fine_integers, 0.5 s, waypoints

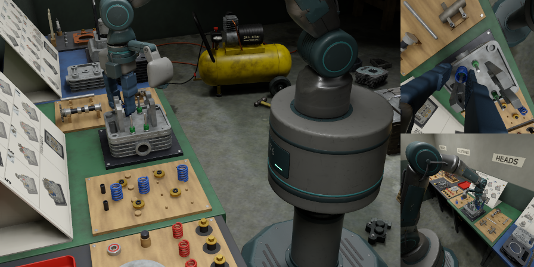R 569 -21 80, 0 1 -100, -65 76 0, 33. Base. Camera 668 1071 635, -22 -83 -51, -96 27 -4
56921,-2104,8033,-10850,29479,83,3342,0,0,0

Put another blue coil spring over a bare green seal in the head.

56787,-2012,9757,-10852,29484,87,2849,4,-7,-1
